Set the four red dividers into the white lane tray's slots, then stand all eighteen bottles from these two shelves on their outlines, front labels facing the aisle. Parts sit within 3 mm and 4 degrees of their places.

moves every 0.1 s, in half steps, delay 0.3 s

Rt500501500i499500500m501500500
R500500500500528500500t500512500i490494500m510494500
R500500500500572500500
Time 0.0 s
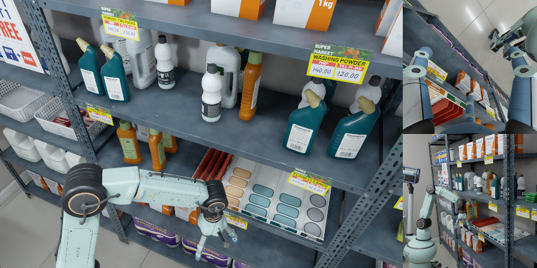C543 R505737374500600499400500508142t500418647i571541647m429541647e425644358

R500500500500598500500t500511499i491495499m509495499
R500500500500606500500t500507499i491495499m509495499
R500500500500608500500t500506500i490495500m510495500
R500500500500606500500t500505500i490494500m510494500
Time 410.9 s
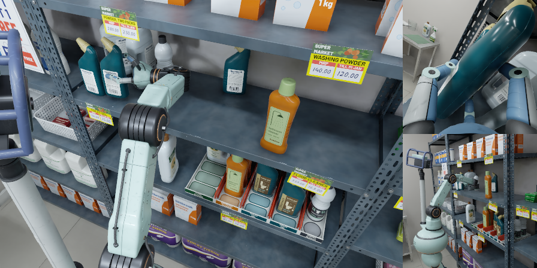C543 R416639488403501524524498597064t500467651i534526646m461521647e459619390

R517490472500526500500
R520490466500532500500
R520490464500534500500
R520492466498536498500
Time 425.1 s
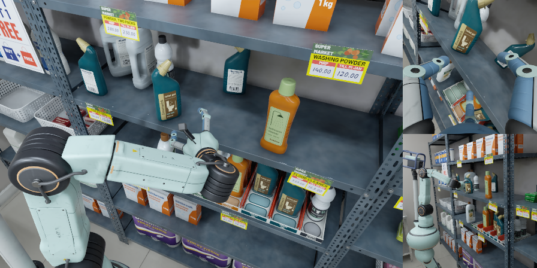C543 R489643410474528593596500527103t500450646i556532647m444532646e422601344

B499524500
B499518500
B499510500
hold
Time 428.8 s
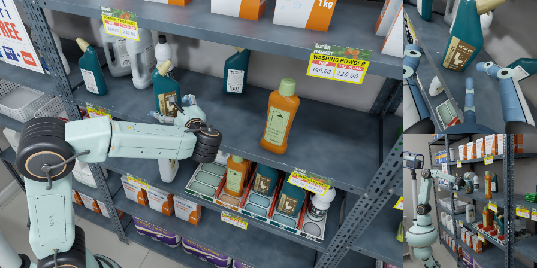C543 R480643438472527592596500529078t500403637i519511647m481511647e419603354

Rt500493495
Rt500493495
R502500502t500494495
R502500518
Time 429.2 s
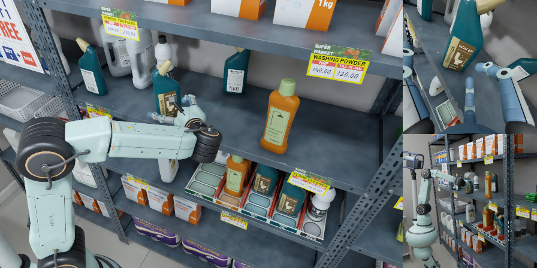C543 R480643438472527592596500529083t500394632i518511647m482510647e419603354

R502502536
R504502551
R504500559
R500500558
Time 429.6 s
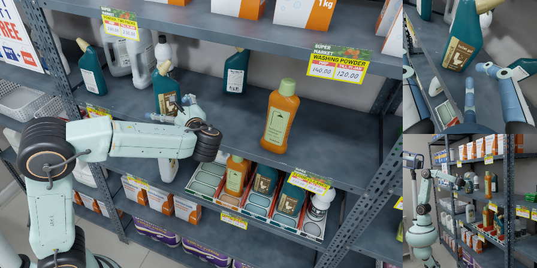C543 R480643439472527592596500529088t500386626i518510647m482510647e419603354

R494500552500500500500
R489500547
R487500543
R488500537
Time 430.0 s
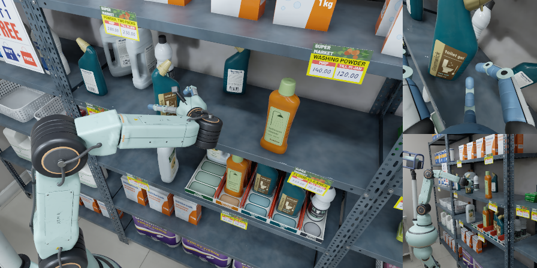C543 R481643451472527592596500529088t500385625i518510647m482510647e423604358

R491500529
R494500515
hold
hold
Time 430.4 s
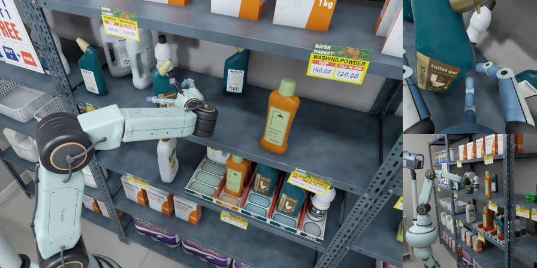C543 R479643460472527592595500530088t500385625i518510647m482510647e424605361

hold
hold
Rt500524518
Rt500527519
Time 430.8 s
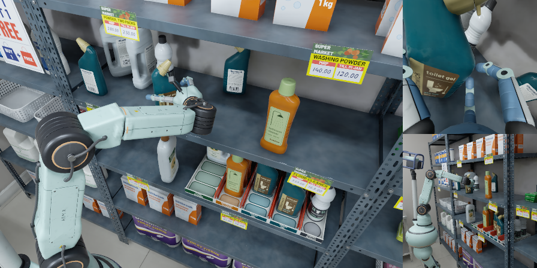C543 R478643463472527592596499529088t500385625i518510647m482510647e424605362

Rt500529517
R502500502t500529512
Rt500532510m500496499
Rt500534508i500493498m500490497
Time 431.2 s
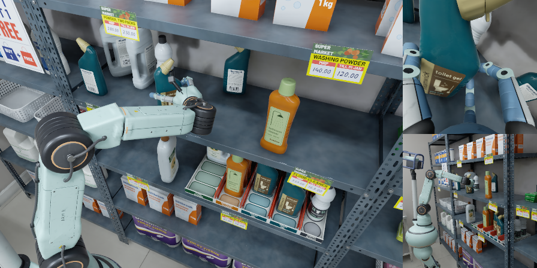C543 R478643463472527592596499530077t500404640i518511647m482512647e424605362

Rt500534506i499486497m500482495
Rt500534504i497480495m505479494
Rt500534504i493478493m507478493
Ri490476491
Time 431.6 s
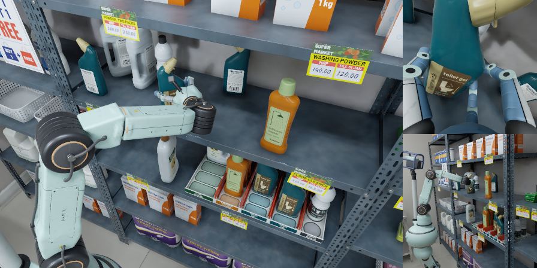C543 R478643463472527592596499530074t500419645i519519648m481521648e424605362

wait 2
R502498502
R502494502
R500488500
R498480498
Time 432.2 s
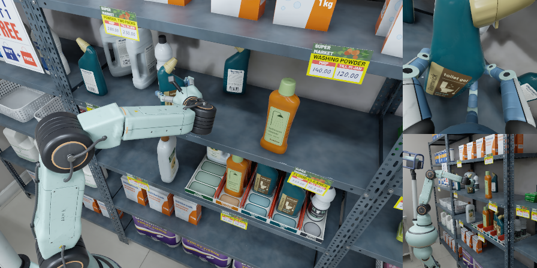C543 R478643463472527592596499530073t500421645i518519647m482521647e424605362

R498474498
R500472498
R500480498
hold
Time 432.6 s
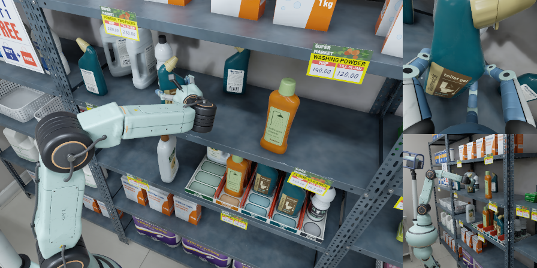C543 R478641463472527592596499529073t500421645i517520647m481521647e424605361

R498498500500500502500
hold
R500500496
R503502476500504502500
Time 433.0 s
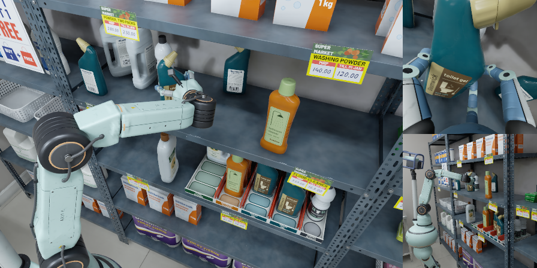C543 R478637463472527592596499529073t500421645i517520647m481521647e423605361

R505504452500508502500
R506502430500510500500
R509500415500512500500
R512500407500514502500
